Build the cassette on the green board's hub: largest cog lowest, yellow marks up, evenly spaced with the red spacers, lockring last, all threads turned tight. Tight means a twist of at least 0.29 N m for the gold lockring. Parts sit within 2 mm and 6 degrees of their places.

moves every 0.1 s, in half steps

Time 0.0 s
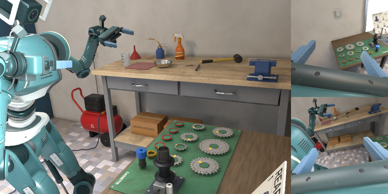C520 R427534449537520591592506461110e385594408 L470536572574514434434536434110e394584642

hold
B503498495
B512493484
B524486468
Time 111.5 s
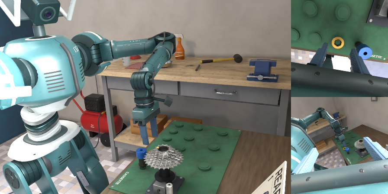C520 R427534392572520567567506426110e372594373 L495612462507600496450500414054e516539532

L498544506505496510500
L500526500
L501512498
L500504500500500500500
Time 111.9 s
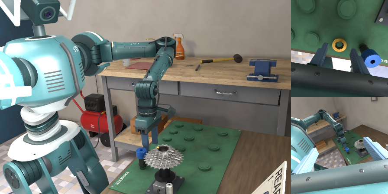C520 R427534392572520567567506426110e372594373 L494621463500600500452500412054e516543531

L500500500
hold
L500502500
L500514500
L500524500
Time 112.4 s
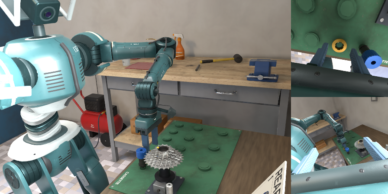C520 R427534392572520567567506426110e372594373 L494622463500600500452500412054e516544531

L500524500
L500520500
L498514499499500502500
L500506500499500502477
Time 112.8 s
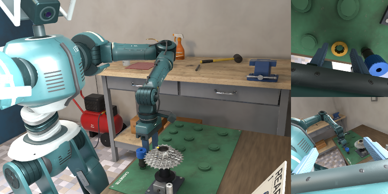C520 R427534392572520567567506426110e372594373 L494626463500600500452500412054e516546530

hold
L500500500
hold
hold
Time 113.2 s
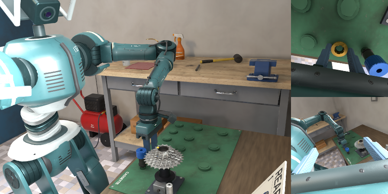C520 R427534392572520567567506426110e372594373 L494626463499600500452499412039e516547530

hold
L500498500500498500500
L499490502500496500500
L499482502500490500500
L499476502500480500500
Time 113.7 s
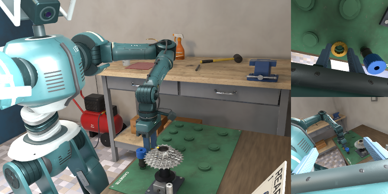C520 R427534392572520567567506426110e372594373 L494624463500600500457499410039e516546531

L500474500502470501500
L500474500502458501500
L501474498500450500500e501482498
L501474496500444500500e501482498
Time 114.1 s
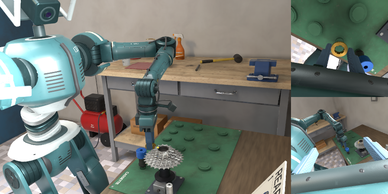C520 R427534392572520567567506426110e372594373 L494619463500600500484500401039e516543532

L502472494500440500500
L502474492500438500500
L503476490500438500500
L503476490500438500500
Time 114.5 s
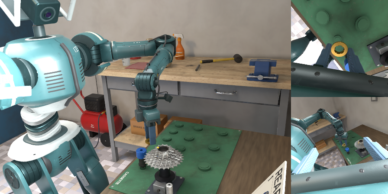C520 R427534392572520567567506426110e372594373 L495613461500600500530500405039e516541531

L502476488499438502500
L502476488499438502500
L504478487500438500500e500486492
L505478485500438500500e500486487
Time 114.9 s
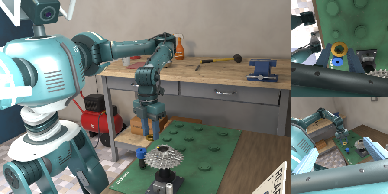C520 R427534392572520567567506426110e372594373 L496607458500600500575500434039e516539529

L503478484500438500500e500488487
L503480484500438500500e500492487
L505480483500438500500e500490487
L504480480499438502500e498488485
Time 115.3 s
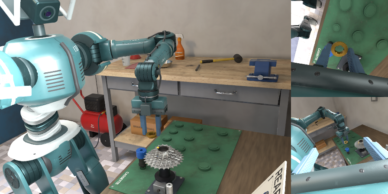C520 R427534392572520567567506426110e372594373 L496602454500600500597500475039e516537526

L504482480499438502500
L504482480500438500500
L506482481500438500500
L506484481500438500500
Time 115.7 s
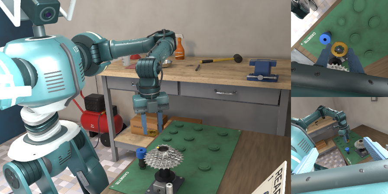C520 R427534392572520567567506426110e372594372 L497599451500600500599500516039e516535523

L504486478500438500500
L504486478500438500500e497486482
L504486478500440500500e496482480
L506486479500440500500
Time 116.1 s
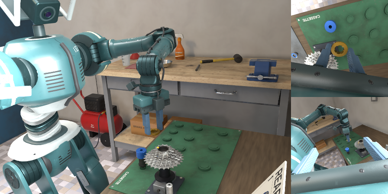C520 R427534392572520567567506426110e372594373 L499596445500600500577500564039e515532518

L505486476499438502500
L505486476498436499500
L505488476500438500500
L505490476500438500500
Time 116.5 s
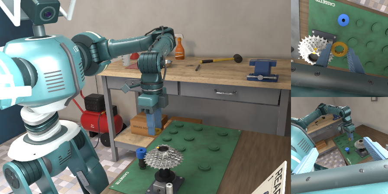C520 R427534392572520567567506426110e372594373 L500593441500600500544500590039e514531514

L507490477500438500500e494488479
L508492475498438499500e492486477
L506492475498438499500
L505492476499440502500
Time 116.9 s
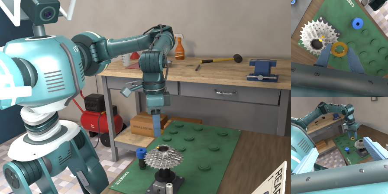C520 R427534392572520567567506426110e372594373 L501591435500600500498500600039e513529509

L506492475499440502500
L506496475500438500500
L506498475500438500500
L508498473500438500500e489490474
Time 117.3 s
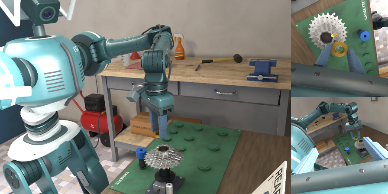C520 R427534392572520567567506426110e372594373 L502590430499600500453499588039e511529504

L506500473500440500500
L506500475498444499500
L505506476498450499500
L507510477500460500500
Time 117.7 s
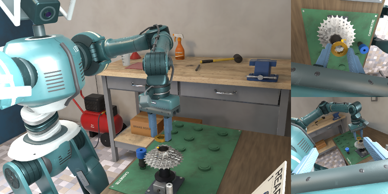C520 R427534392572520567567506426110e372594373 L504591424500600500418500558039e509528499

L506512479500470500500
L503512482500482500500
L502512488500492500500
hold
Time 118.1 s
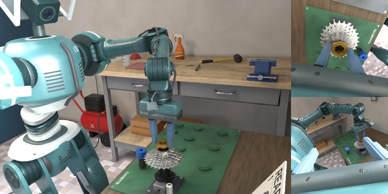C520 R427534392572520567567506426110e372594373 L504593420499600500412499548039e507530495

hold
hold
L501502502
L499506502
L499508502
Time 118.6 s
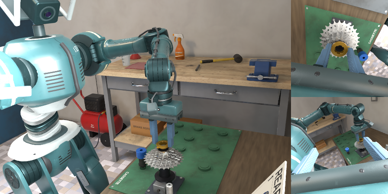C520 R427534392572520567567506426110e372594373 L505594421500600500412500548039e507530495

L500508500
L500506500
L500504500
L500504500
